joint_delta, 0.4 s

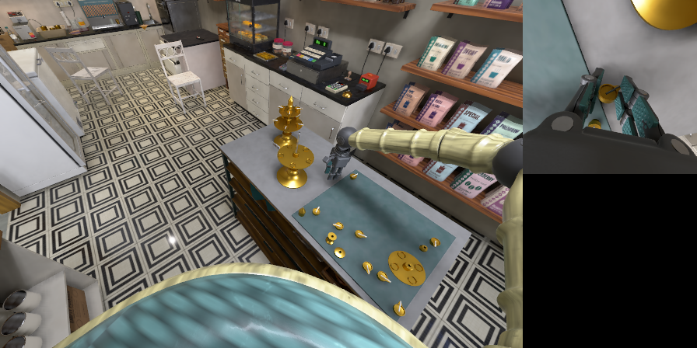R joints 96 18 56 76 104 59 -65, 867 -39 920, 3 2 -100, 88 47 4, 31. Torso joints 799. Base. Camera 123 31 1646, 62 26 -74, 39 -92 0

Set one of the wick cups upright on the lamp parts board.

R533544479584433403700469 B500500500
